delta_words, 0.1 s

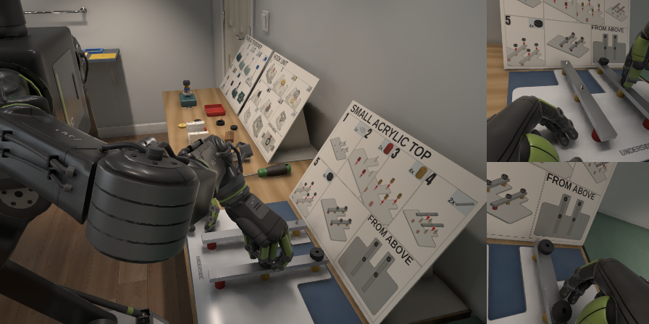R 41 482 520, 0 100 0, 88 0 -47, 32, tips 15 23 125, 24 70 125, 7 70 125, -10 40 66, -22 40 59. L -100 516 661, 17 70 -69, -97 1 -22, 20, tips 15 -29 124, 24 -64 125, 7 -64 126, -10 -40 67, -21 -39 60. Base. Camera 544, 0 47 88, 100 0 0

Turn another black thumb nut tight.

R near 1 ccw 27 close 1t500500500i500500500m500500500r500500500l500500501 L left 1 down 7 tipleft 1 open 3t500500500i500500500m498494503r500500499l500500500 B500500500
